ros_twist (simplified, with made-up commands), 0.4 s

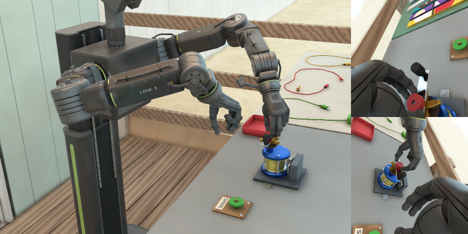R 565 -191 234, 0 0 -100, 47 88 0, 25, tips 13 21 104, 20 58 105, 5 58 105, -8 34 55, -18 33 50. L 611 17 151, 0 0 -100, -73 68 1, 24, tips 13 -21 104, 20 -57 105, 5 -57 105, -8 -33 56, -18 -33 50. Base. Camera 1043 -1106 720, -52 76 -40, 83 55 -3

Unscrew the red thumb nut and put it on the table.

right_twist: {linear: {x: 0.000, y: -0.001, z: 0.000}, angular: {x: 0.00, y: 0.00, z: 0.00}}
right_gripper: {position: 0.025}
right_thumb: {thumb_x: 0.000, thumb_y: 0.000, thumb_z: 0.000}
right_index: {index_x: 0.000, index_y: 0.000, index_z: 0.000}
right_middle: {middle_x: 0.000, middle_y: 0.000, middle_z: 0.000}
right_ring: {ring_x: 0.000, ring_y: 0.000, ring_z: 0.000}
right_little: {little_x: 0.000, little_y: 0.000, little_z: 0.000}
left_twist: {linear: {x: 0.001, y: -0.001, z: -0.002}, angular: {x: 0.00, y: 0.00, z: 0.00}}
left_gripper: {position: 0.005}
left_thumb: {thumb_x: 0.002, thumb_y: -0.028, thumb_z: -0.007}
left_index: {index_x: -0.001, index_y: 0.018, index_z: -0.004}
left_middle: {middle_x: 0.000, middle_y: 0.015, middle_z: -0.004}
left_ring: {ring_x: 0.000, ring_y: 0.000, ring_z: -0.004}
left_little: {little_x: 0.000, little_y: 0.000, little_z: -0.003}
cmd_vel: {linear: {x: 0.000, y: 0.000}, angular: {z: 0.000}}
